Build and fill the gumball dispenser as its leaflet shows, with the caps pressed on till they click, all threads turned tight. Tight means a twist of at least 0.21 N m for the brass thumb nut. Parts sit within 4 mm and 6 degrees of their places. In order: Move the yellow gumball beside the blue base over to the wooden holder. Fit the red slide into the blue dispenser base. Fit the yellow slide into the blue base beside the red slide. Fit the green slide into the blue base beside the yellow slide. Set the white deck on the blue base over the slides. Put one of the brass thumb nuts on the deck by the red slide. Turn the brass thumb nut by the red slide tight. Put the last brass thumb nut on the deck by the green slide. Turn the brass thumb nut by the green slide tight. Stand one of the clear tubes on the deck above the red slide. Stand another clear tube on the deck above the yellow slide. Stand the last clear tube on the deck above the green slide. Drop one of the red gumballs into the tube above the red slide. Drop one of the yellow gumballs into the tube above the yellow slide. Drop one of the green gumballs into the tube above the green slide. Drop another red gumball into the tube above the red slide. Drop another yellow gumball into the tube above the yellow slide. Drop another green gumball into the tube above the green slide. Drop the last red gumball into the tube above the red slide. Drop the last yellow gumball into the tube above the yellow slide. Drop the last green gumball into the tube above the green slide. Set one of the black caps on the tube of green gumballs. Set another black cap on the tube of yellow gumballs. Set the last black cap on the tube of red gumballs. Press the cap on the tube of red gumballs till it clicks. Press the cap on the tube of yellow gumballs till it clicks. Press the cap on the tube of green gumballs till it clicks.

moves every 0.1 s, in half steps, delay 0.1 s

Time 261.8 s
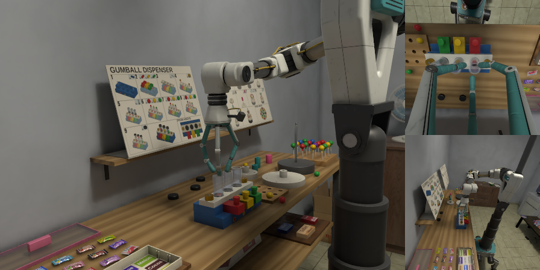C509 R511569507500600500409500460034t500476700i520512700m480512699e579487565

R602494556e607484550
R612498557
R610506560
R604522560
R594546558
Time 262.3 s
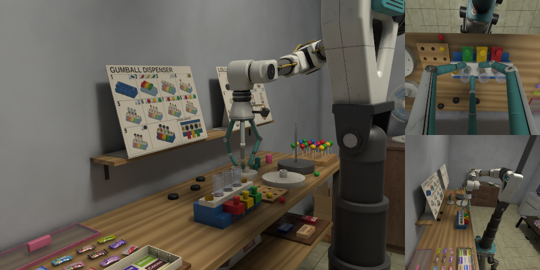C509 R532569519500600500408500460035t500476700i521512700m480512699e600484575

R580568559
R572584558
R568590558
R563586554e582518495
R557580549e572510496
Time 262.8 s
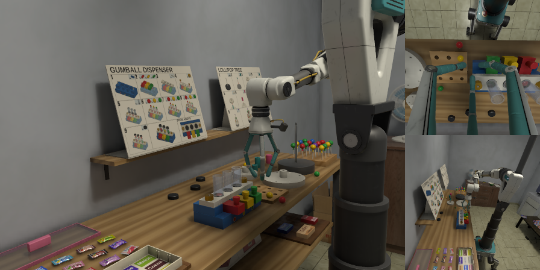C509 R550586534500600500408500460035t500476700i521512700m480512700e626489577

R542568534
R525556519
R510536505
R502518502
hold
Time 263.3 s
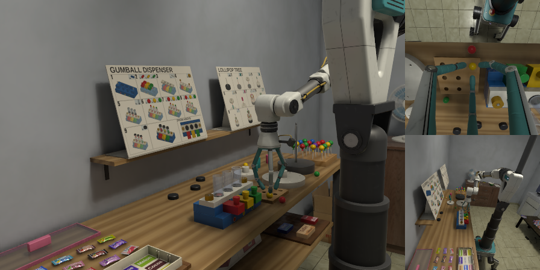C509 R555597539500600500409500460035t500476700i521512700m480512700e631492576

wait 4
R500508496
R500518496
R500526496
R498526498t500503500i497499500m502499500
R500520498t500509500i492496500m507496500
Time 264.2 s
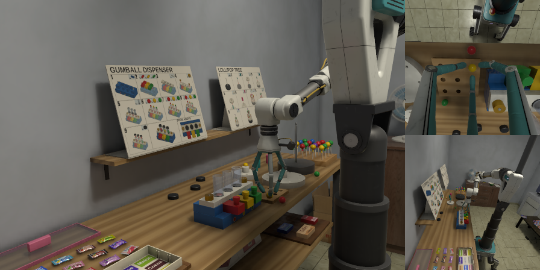C509 R555600539500600500409500460035t500476700i521512700m480512700e631493576

R500512498t500502500i498499500m502499500
Rt500506498i493496498m508496498
R500500498t500510497i488493496m513493496
Rt500513496i485491495m515491495
hold
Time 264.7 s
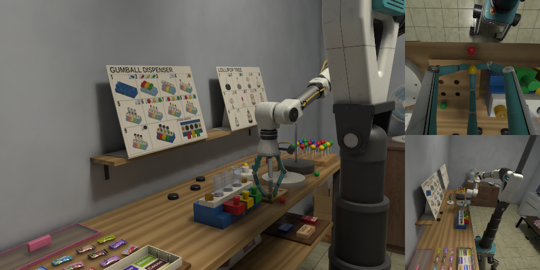C509 R555603539500600500409500460020t500483699i514508699m486508699e631495575

hold
R498476496
R494452494
R481426485
R468410476
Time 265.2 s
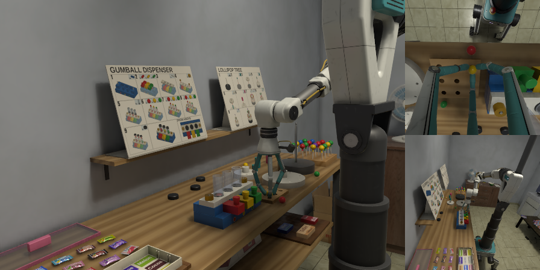C509 R555600539500600500409500460018t500484698i513508699m487508699e631494576

R454396465e461460514
R443388459e445458513
R433390454500500500500e431456512
R423398451e418460507
R409414449
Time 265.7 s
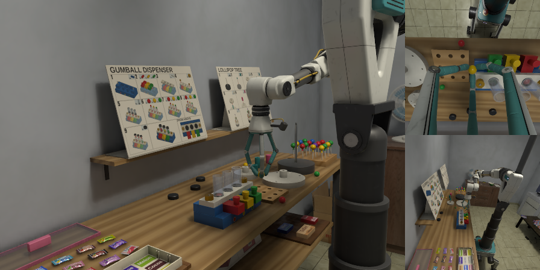C509 R546580532500600500408500460018t500484698i513508699m487508699e622486578

R397432446
R388454443
R390474440
R413494449
R438508462
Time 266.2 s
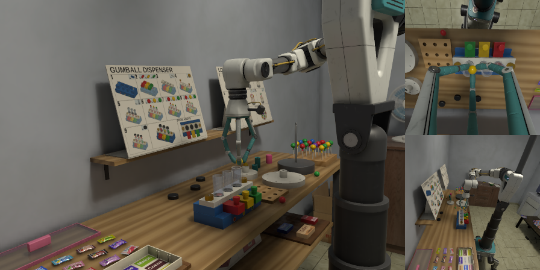C509 R525567521500600500408500460018t500484698i513508699m487508699e598482575

R466512476
hold
hold
hold
hold
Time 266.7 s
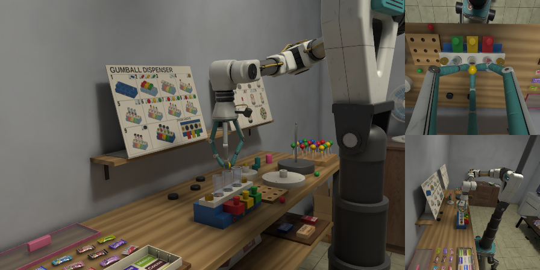C509 R517568516500600500408500460018t500484698i513508699m487508699e589484571

hold
hold
R500506498
R500512500
R500514500
R500510500t500507498i490495496m509494496
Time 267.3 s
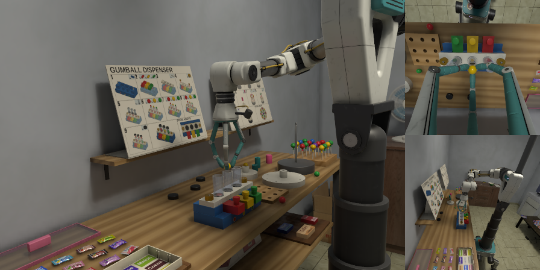C509 R517569516500600500408500460018t500484698i513508699m487508699e589485571

R500506498t500502499i497498499m503498499
R500504498t500499500i501500500m499500500
Rt500499500i501500500m499501500
Rt500498500i502501500m499501500
Rt500498500i502501500m498501500
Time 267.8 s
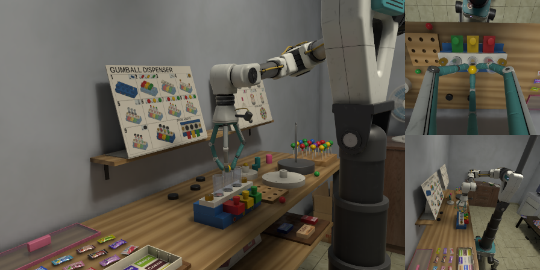C509 R517571517500600500408500460022t500482699i515509699m485509699e589486571

Rt500497500i503502500m498501500
Ri503502500m497502500
Rt500498500m497501500
Ri502501500
Rt500498501
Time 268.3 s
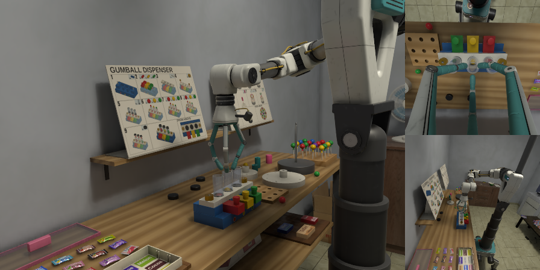C509 R517571517500600500408500460030t500479699i519511699m482511699e589486571

Rm499501500
hold
hold
R507486512e515484511
R514476531t500499500i502501500m499501500
R528472566
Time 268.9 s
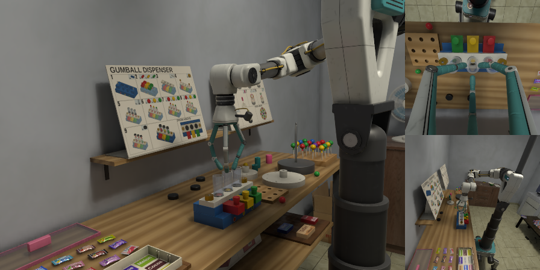C509 R517571517500600500408500460033t500477700i520512699m480512699e590485571

R538480596
R547500615
R549522621
R549548617e589500517
R547566611
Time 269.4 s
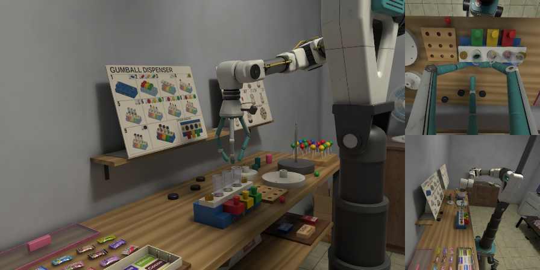C509 R524569536500600500408500460036t500476700i521513699m479512699e605481577

R544576606
R542578606
R544576606
R547572607
R547566607
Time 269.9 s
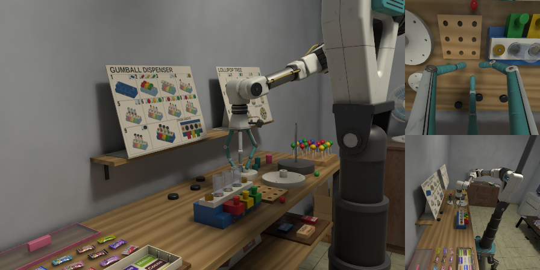C509 R533584560500600500408500460036t500476700i521513699m479512699e619484578

R544562602e534510498
R535556576
R523550547
R509534519
R502516506
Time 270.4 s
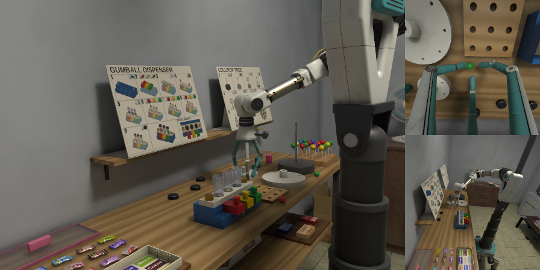C509 R541597579500600500408500460036t500476700i521513699m479512699e625487578

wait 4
R500498498
hold
hold
R500508498
R500518498
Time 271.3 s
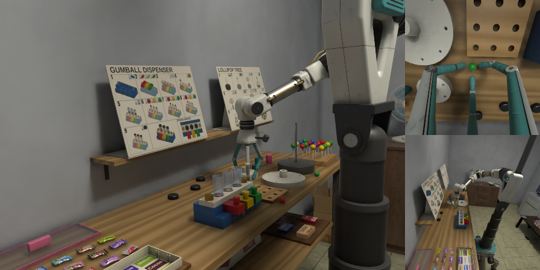C509 R542600581500600500408500460036t500476700i521513699m479512699e625488578

R500526498
R498526498t500503500i498499500m501499500
R498520498t500509500i493496500m506496500
R500512496t500511500i490494500m509494500
R500504496500500500500t500505500i491495500m509495500
